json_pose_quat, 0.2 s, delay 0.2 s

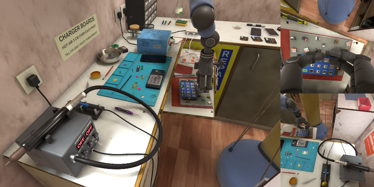R 449 -319 810, -2 7 -100, 35 94 6, 12, tips 0 -18 159, 15 16 160, -15 17 160. Base. Camera 943 228 1382, -21 -72 -66, -95 31 -4
{"arm": {"position": [0.449, -0.319, 0.810], "rotation": [0.018, -0.175, -0.984, -0.034], "gripper": 0.012, "thumb": [0.000, -0.018, 0.159], "index": [0.015, 0.016, 0.160], "middle": [-0.015, 0.017, 0.160]}, "base": [0.000, 0.000, 0.000]}

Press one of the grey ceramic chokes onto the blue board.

{"arm": {"position": [0.419, -0.274, 0.796], "rotation": [0.017, -0.195, -0.980, -0.036]}}
